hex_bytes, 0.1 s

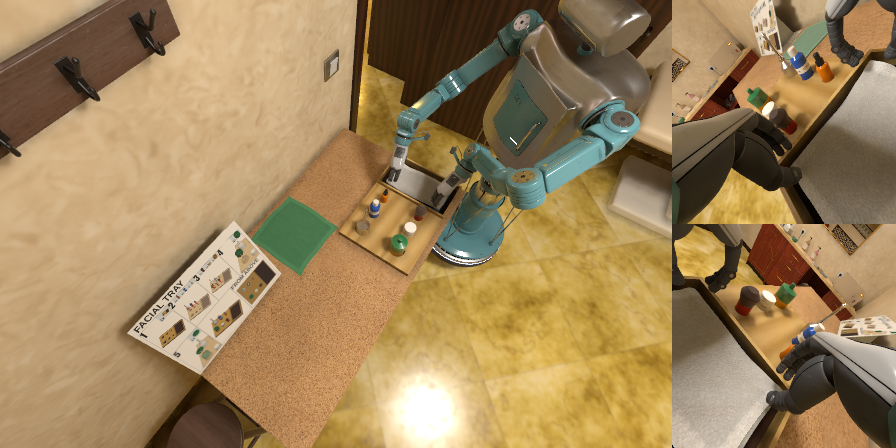R 259 1144 827, 0 100 0, -38 0 -93, 29, tips 15 25 124, 21 69 125, 4 69 125. L 423 1146 715, 0 100 0, 72 0 69, 29, tips 15 -25 124, 21 -69 126, 4 -69 125. Base. Camera 1223, 1 89 46, 100 -1 0

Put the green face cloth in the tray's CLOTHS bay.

8087DA79B800800800AA780080080080080080080080080080B8277A1800800800AA88008008008008008008007F3800800800800
